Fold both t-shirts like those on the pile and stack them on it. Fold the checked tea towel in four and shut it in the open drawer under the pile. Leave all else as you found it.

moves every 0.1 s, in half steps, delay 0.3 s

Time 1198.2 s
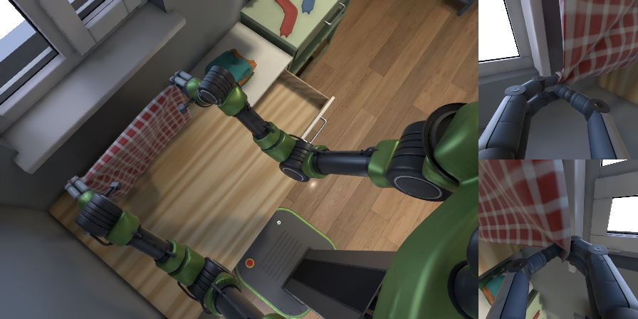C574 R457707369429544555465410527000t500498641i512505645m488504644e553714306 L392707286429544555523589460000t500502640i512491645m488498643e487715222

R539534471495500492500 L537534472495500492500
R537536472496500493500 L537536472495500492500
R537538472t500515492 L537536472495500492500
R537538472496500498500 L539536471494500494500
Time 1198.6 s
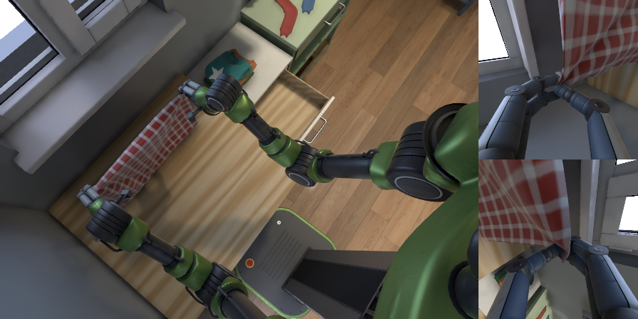C574 R463713364431549553461413530000t500498641i512505645m488504644e558717303 L398713281431549554527586456000t500502640i512491645m488498643e492718218

R539536471496500498500i500485492 L539536471
R539536471494500494500m500485492 L539536471
R540536470496500493500 L539536471498500497500
R539536471496500493500 L537538469496500493500
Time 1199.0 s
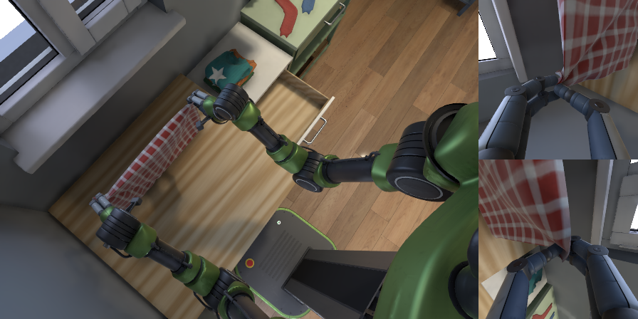C574 R469720359433552552459415532000t500498641i512505645m488505644e564721299 L404720276434554552531583453000t500502640i512491645m488498643e497721215

R540538470 L537538469495500492500
R538536474496500498500 L537536472493500493500
R528524480 L528524480
R515510490
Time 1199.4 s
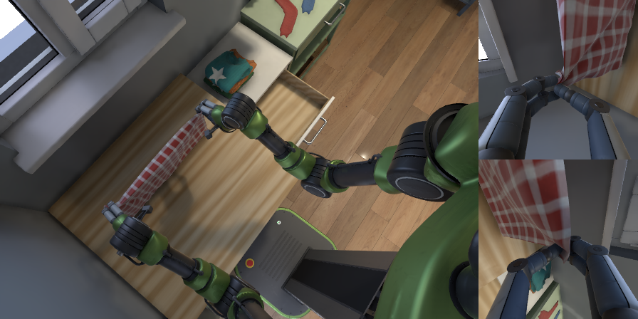C574 R476726354435556551456417535000t500498641i512505645m488505644e571723295 L411726271435556551533581452000t500502640i512491645m488498643e504723210

hold
hold
hold
hold
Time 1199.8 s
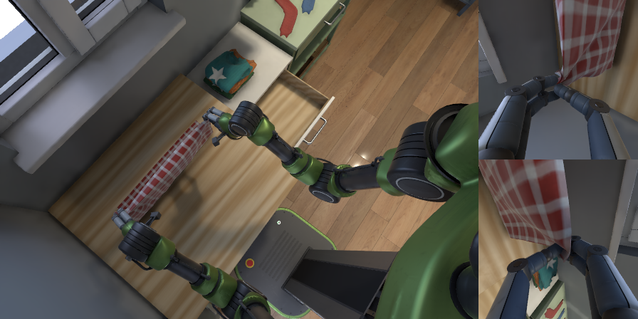C574 R481731350435558550455418536000t500498641i512505645m488505644e576725292 L415731267437560549535579450000t500502640i512491645m488498643e509725207

hold
hold
hold
R503498501
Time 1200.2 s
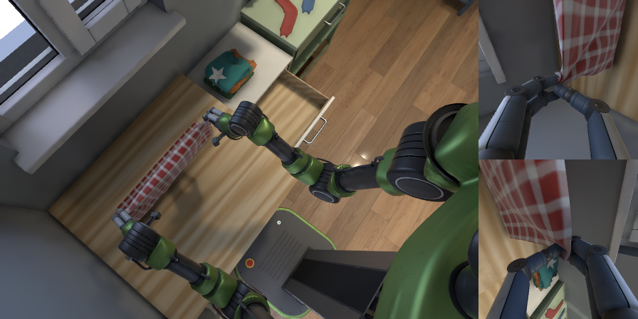C574 R481732350435558550455418536000t500498641i512505645m488505644e576725292 L415732267437560549535579449000t500502640i512491645m488498643e509725207

hold
hold
hold
hold
R516512488499500498500 L514510489498500497500
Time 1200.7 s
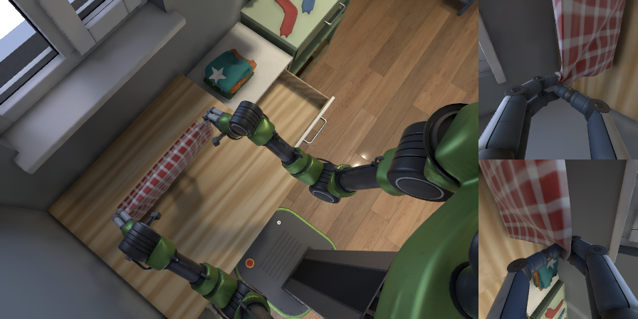C574 R481731350435558550455418536000t500498641i512505645m488505644e576725292 L415732267437560549535579449000t500502640i512491645m488498643e509725207

R528524478497500495500 L527524479497500495500
R539534471496500493500 L539534471495500492500
R540536470495500492500 L542536469495500492500
R540536470493498493500 L540536470493500493500
R540536470493498493500 L540538470493500493500
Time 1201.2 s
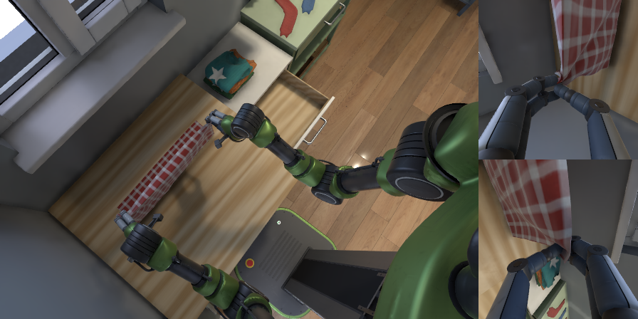C574 R483733349436559549454419537000t500498641i512505645m488505644e578725291 L417733266438561549536578449000t500502640i512491645m488498643e510725206

R540536470494500494500 L539538471493500493500
R539536471496500493500 L539536471496500493500t500486492
R539536471496500493500 L537534469496500493500
R539536471495500492500 L537534469496500493500
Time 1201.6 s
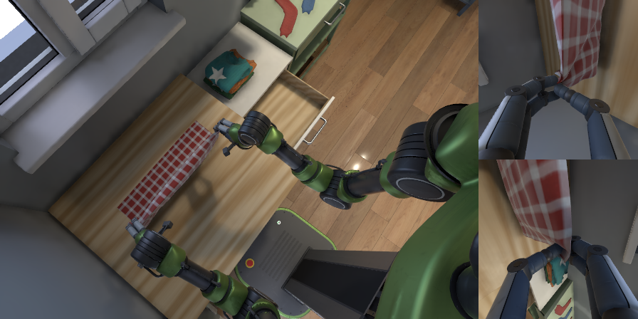C574 R491741343439564546450423540000t500498641i512505645m488505644e585726288 L425741260441566546540574446000t500502640i512491645m488498643e516726202

R539534471493500493500 L539534471493500493500
R539534471493500493500 L539536471493500493500
R539534471494500494500 L539534471494500494500
R539534471496500493500 L539534471496500493500
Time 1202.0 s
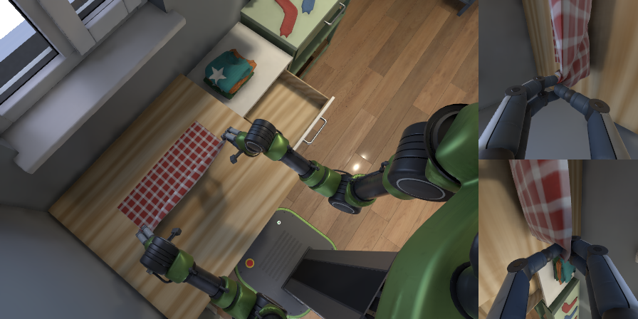C574 R497747338442568544447427542000t500498641i512505645m488505644e592727284 L431747255444570544543570443000t500502640i512491645m488498643e523727198

R539532471496500493500 L539532471496500493500
R539530471496500493500 L537530472496500493500
R537530472493500493500 L537530472496500493500
R537530472491500489500 L537528472494500494500
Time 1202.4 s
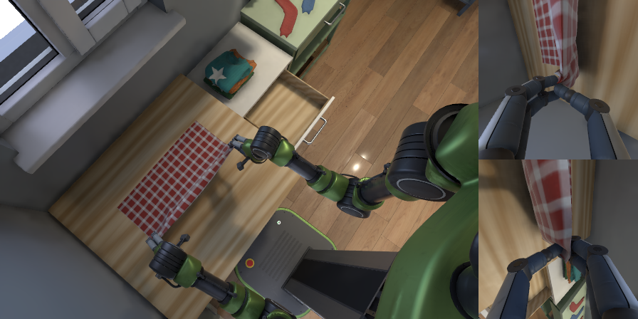C574 R504754333444572542444430545000t500498641i512505645m488505644e598727281 L438754250447574541546566441000t500502640i512491645m488498643e529727194

R537528472493500488500 L537528472493500493500
R537528472495500492500 L537526472494500490500
R537526472496500493500 L536526471495500492500
R537524472497500495500 L536524471496500493500
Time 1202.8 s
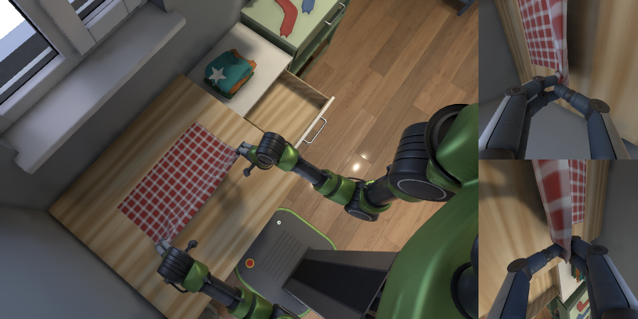C574 R510759328448576539440435548000t500498641i512505645m488505644e603726278 L444759245450577539549563439000t500502640i512491645m488498643e534726191

R537524472496500493500 L537524472496500493500
R535522473495500492500 L535524473
R535522476494500490500 L533524474497500495500
R533522474495500492500 L533522474496500498500
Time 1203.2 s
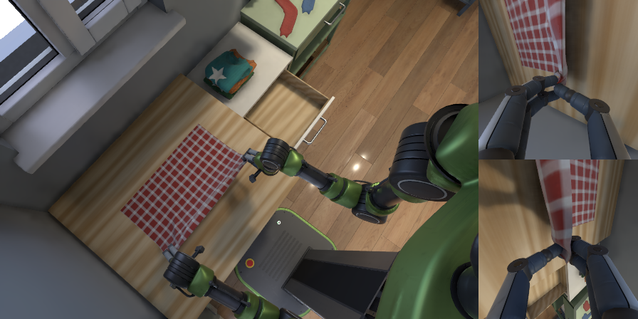C574 R516764323452579537438439549000t500498641i512505645m488505644e608725276 L450764240454581536552558437000t500502640i512491645m488498643e539725188

R532522475 L532520475496500498500
R530520476498500497500 L530518476496500498500
R521512485 L521512485
hold
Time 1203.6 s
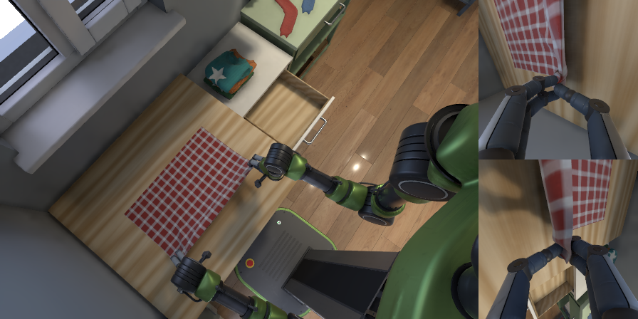C574 R522768318456583534435444551000t500498640i512506645m488505644e613724275 L456768235456583535553555436000t500502640i512491645m488498643e545724185

R503500498
hold
hold
hold
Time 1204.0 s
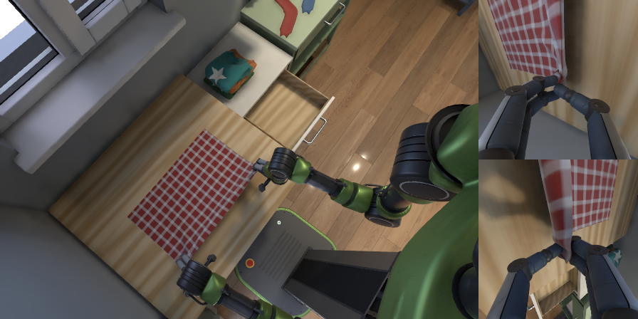C574 R525770316457584534434445551000t500498640i512506645m488505644e617723273 L459771233456584534554554435000t500502640i512491645m488498643e549723183

hold
R500500500 L499500498
hold
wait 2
R497492502 L497490502
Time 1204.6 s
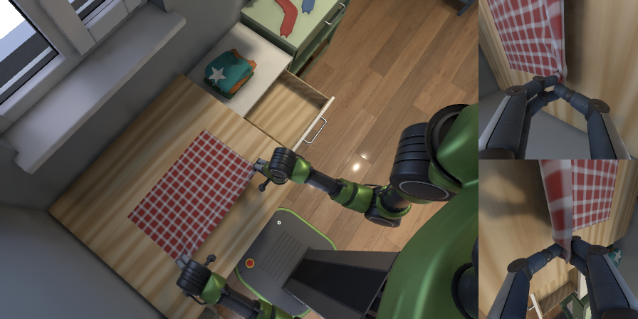C574 R525770316457584534434445551000t500498640i512506645m488505644e617723273 L459771233457584534554554435000t500502640i512491645m488498643e549723183

R493484504501500502500 L494482506503500501500
R488478507502500503500 L491476508504500502500
R488476510 L489474509
R484474512503500505500 L486474511502500503500
R484474512504500507500 L484474512503500505500
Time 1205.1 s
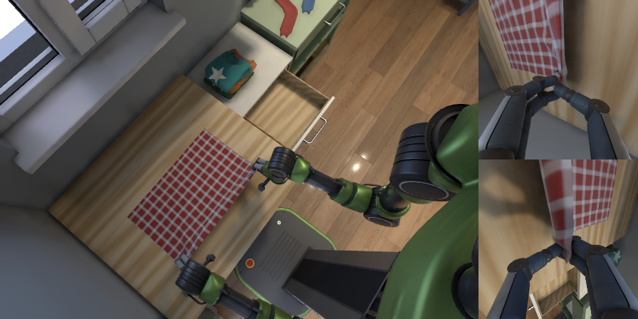C574 R525769316457584534434445551000t500498640i512506645m488505644e616724274 L458769233456583534554554435000t500502640i512491645m488498643e548723183

R481476512505500508500 L482476513
R481478512506500510500 L481476514505500504500
R479478515505500508500 L479476515505500504500
R477478517504500507500 L477478517505498504500
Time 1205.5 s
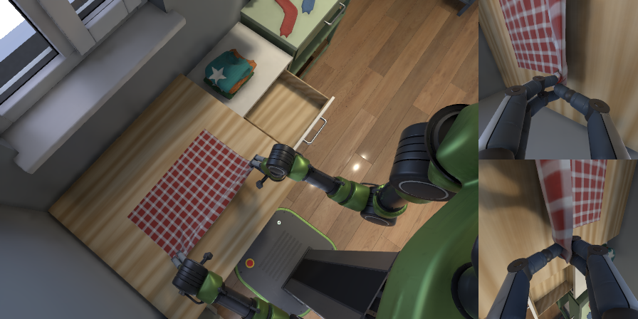C574 R522765318454582535436442550000t500498640i512506645m488505644e614724274 L456765235455582535553556436000t500502640i512491645m488498643e546724184

R474478519 L477478519504498507500
R472478520502500503500 L473480521504500507500
R470480524503500505500 L470480524504500507500
R468480525504500507500 L468480525503500505500
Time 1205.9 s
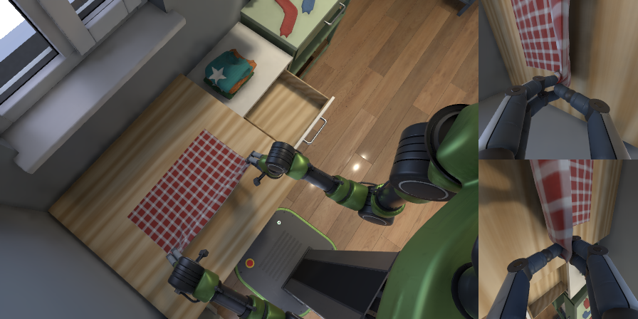C574 R518761321450578538439438549000t500498641i512506645m488505644e612725275 L452761238453580537551559438000t500502640i512491645m488498643e543725186

R467482526504500507500 L467482526504500507500
R466484528 L465484527504500507500
R466490528 L465490527
R465494527501500502500 L465494527
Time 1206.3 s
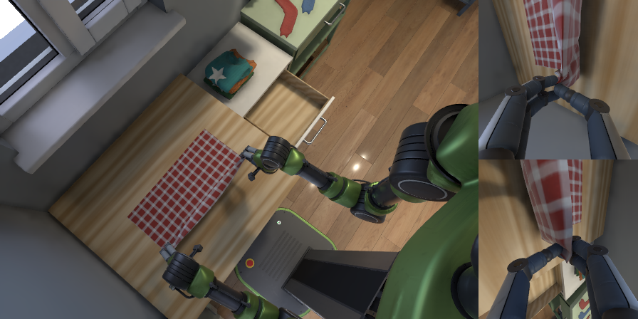C574 R513758325449577539440436548000t500498641i512506645m488505644e607726277 L448758242450577539550562440000t500502640i512491645m488498643e538726189

R463498528502500503500 L465498527
R463500528 L463500528
R464500529 L463500528499500498500
R465500527 L463502528
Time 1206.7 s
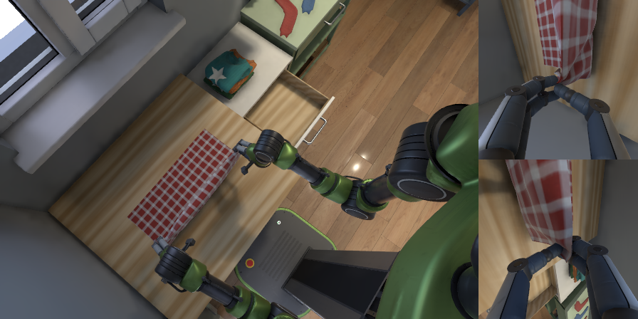C574 R506756330447575540442433547000t500498641i512506645m488505644e600727280 L440756247448575540548565441000t500502640i512491645m488498643e532726192

R465504527 L465504527
R465504527499500498500 L468504527
R467504526498500497500 L469504526
R470506524497500495500 L470506524
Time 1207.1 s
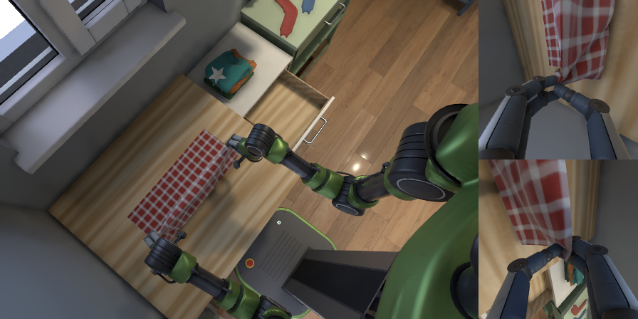C574 R500756335446574541442433546000t500498641i512506645m488505644e593727283 L434756252448576540548564441000t500502640i512491645m488498643e525727197

R472510522497500495500 L472510522497500499500
R472512522495500496500 L472514522496500498500
R473516521494500494500 L473516521497500495500
R473518521496500493500 L472518520496500493500
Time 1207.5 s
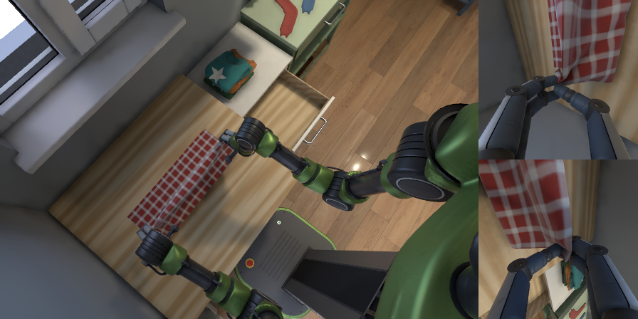C574 R494757340447575540442434547000t500498641i512506645m488505644e586726287 L428757257448576540548564440000t500502640i512491645m488498643e518726201

R475520520496500493500 L474520519495500492500
R476522518497500495500 L476520518494500490500
R479522515495500496500 L477520517494500490500
R479520515497500495500 L479520515492500491500
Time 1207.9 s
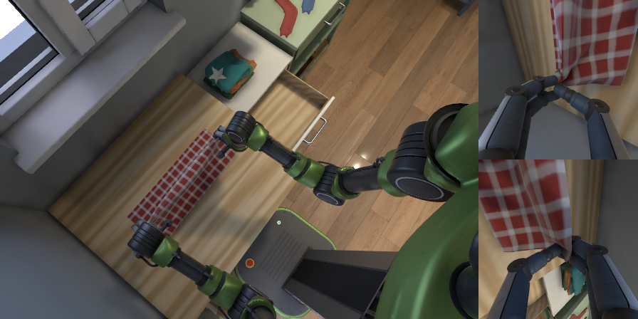C574 R489760344449578538439437549000t500498641i512506645m488505644e579725291 L423760261450578538550562439000t500502640i512491645m488498643e512726205

R482520516495500492500 L481520514493500493500m500510495
R481520514494500490500 L483520515494500494500
R482522513493500488500 L484520512497500495500
R484522512492500491500 L484522512496500493500
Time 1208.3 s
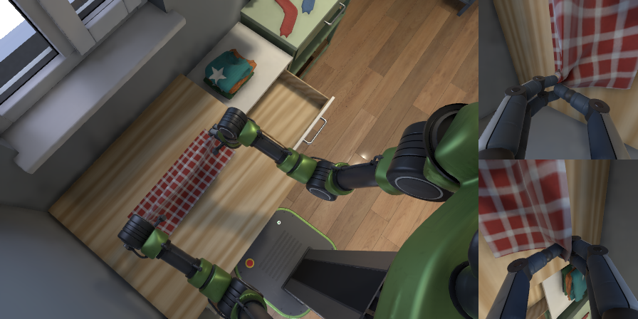C574 R484764347453581535437441550000t500498641i512506645m488505644e573724294 L418764264455582535553556436000t500502640i512491645m488498643e505724209

R486520511493500493500 L484522512495500492500
R488522510496500493500 L486522511494500490500
R488522510495500492500 L488522510494500490500
R488522510494500490500 L489522509495500492500
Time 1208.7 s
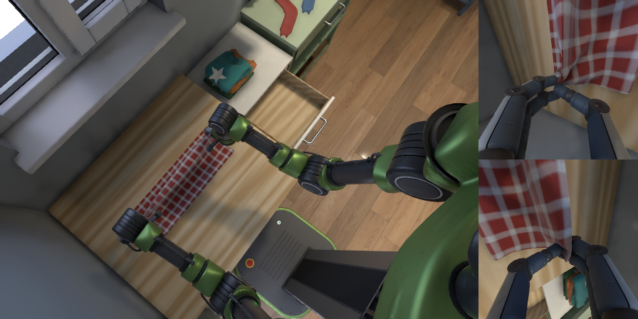C574 R481768350457584533434446552000t500498640i512506645m488505644e567722298 L416768267458585532555552435000t500502640i512491645m488498643e500722213

R488520510493500488500 L489520509492500491500
R491520508493500488500 L491518508492500491500
R496514505 L494512506
L498506501498500497500
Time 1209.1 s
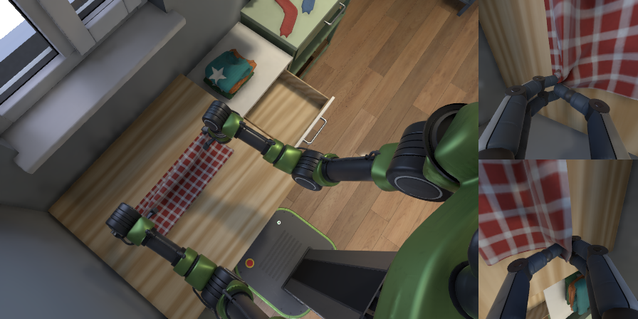C574 R478773352462588529431453555000t500499640i512506645m488505645e562719302 L413773269464589529558546433000t500502640i512491645m488498643e495719217

hold
hold
hold
hold
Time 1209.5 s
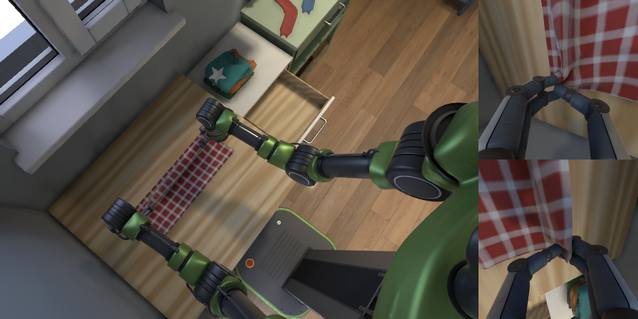C574 R477776353467591526429458556000t500499640i512506645m488505645e557717304 L411776270467591525560541431000t500502640i512491645m488498643e491717219

hold
R498502504498500497500 L499502503499500498500
R494506506495500496500 L498506504497502495500
R491510508494500494500 L495512508496502493500
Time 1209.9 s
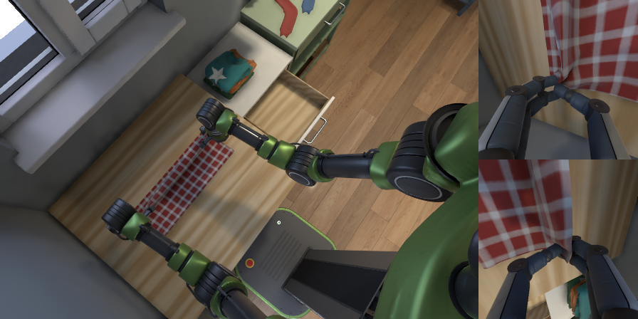C574 R477776353467591526429458556000t500499640i512506645m488505645e557717304 L411776270468591525560541431000t500502640i512491645m488498643e491717219

R491514508493500493500 L493516507494502494500
R491516508495500492500 L495518508494500494500
R493518507495500492500 L495518508493500493500
R492518505495500492500 L497518507495500492500
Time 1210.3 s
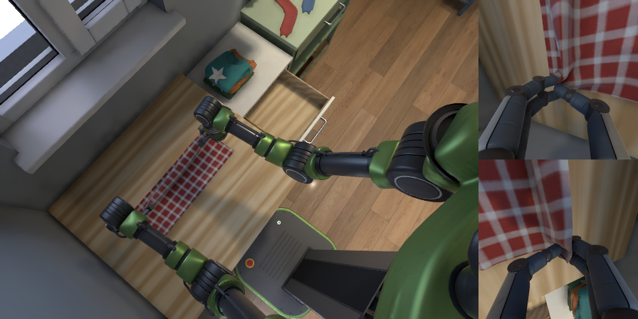C574 R476777354469592523428461557000t500499640i512506645m488505645e555715306 L411777271470592524561538430000t500502640i512491645m488498643e489716221

R493518504496500493500 L496518505496500493500
R495518503494500494500 L498518504496500493500
R497518502495500496500 L498516504
L501510502498500497500
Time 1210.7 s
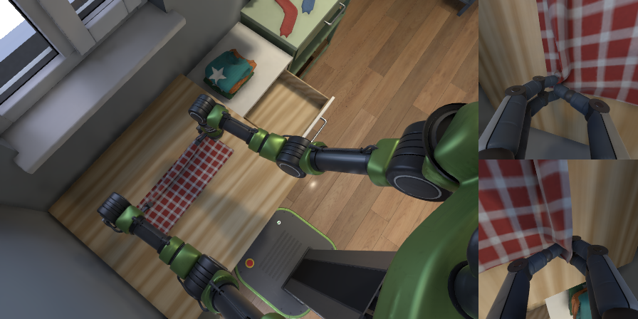C574 R474781355474595520426467559000t500499640i512506645m488505645e550712309 L409781272474595520562532429000t500502640i512491645m488498643e484713224

R500504500499500498500
hold
hold
L502498499
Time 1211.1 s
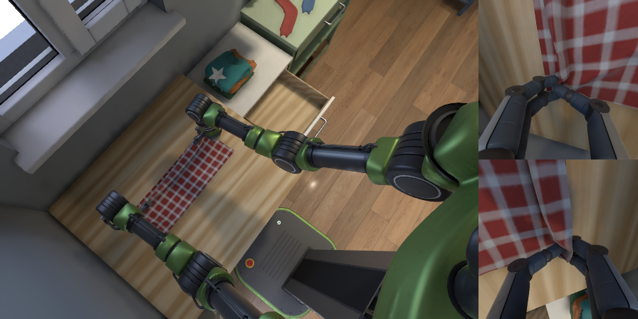C574 R473784356477596518425471559000t500499640i512506645m488505645e546708312 L409784273477596519563529428000t500502640i512491645m488498643e481710226

hold
R498498501t500506497i500492495m500493496 L499498503t500495497i500510495m500503498
R496498505t500489503i500507500m500508501 L496498505t500511503i500495500m500488502
R493498507t500478505i500516501m500517502 L492498505t500522505i500485501m500482503
R492496510t500476505i500518501m500519502 L489496505t500525505i500483501m500481503
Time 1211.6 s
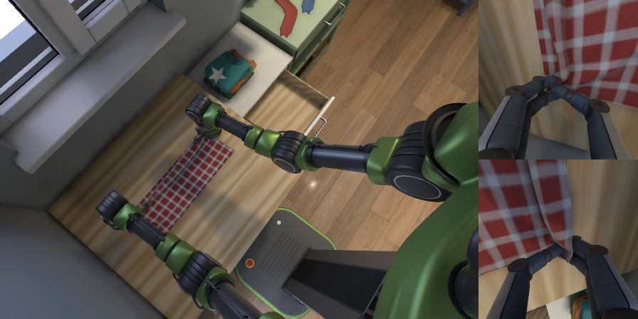C574 R473784356477596518425471559000t500499640i512506645m488505645e545708312 L409784273477596519563529428000t500502640i512491645m488498643e481710227

R492496510t500480503i500516501m500516501 L487494506t500518503m500485502
R492496510t500491501i500508501m500508501 L489494505t500508501i500494501
R493494511m500503500 L486496504
R492494514t500497500 L483494503
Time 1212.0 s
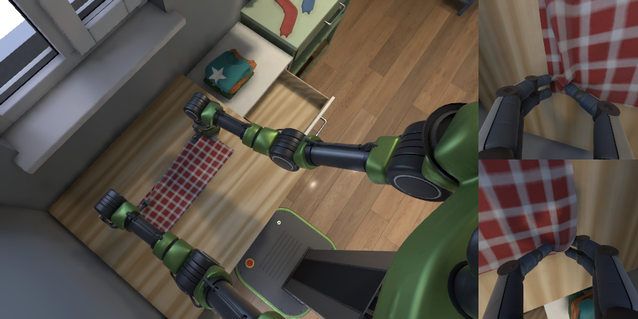C574 R471784357477596518425471559023t500479645i512520646m488520646e544707313 L407784274477596519563529428025t500522645i512478646m488481646e479709228

R489490516502500503500t500498501 L478490507502500503500
R487486517506500506500 L478486507504500507500
R489476516508500509500t500501500 L481476507506500510500
R491468513510500512500 L486466504508500514500
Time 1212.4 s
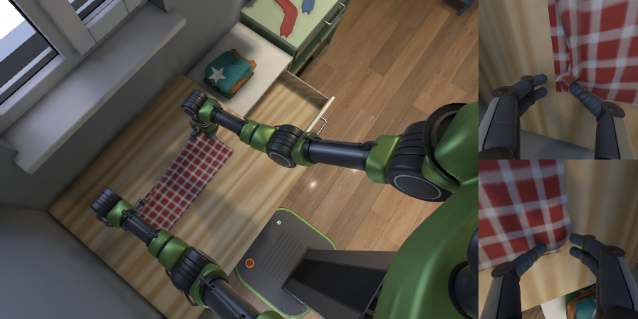C574 R470783360477596518425471559035t500473645i512525647m488525647e541704315 L404783275477596519563529428034t500527645i512475647m488475646e476706229

R494454506512500516500 L496454505512500516500
R498444497513500518500 L505444504513500518500t500499500
R501434487513500518500 L515434505513500518500
R506430480513500518500 L524430504513500518500
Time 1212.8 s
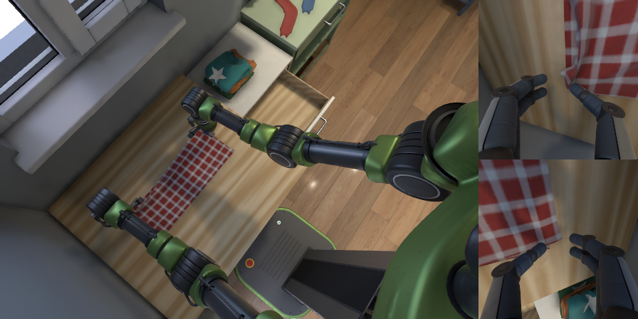C574 R467779363472593522427464558035t500473646i512525647m488525647e542705315 L400779276471593522561536430034t500527645i512475647m488475646e477706229

R510428475514500519500 L532428501514500519500
R514434473513498518500 L535434499513502518500
R512454481510498512500 L525454498510502512500
R506476491504500507500 L513476499
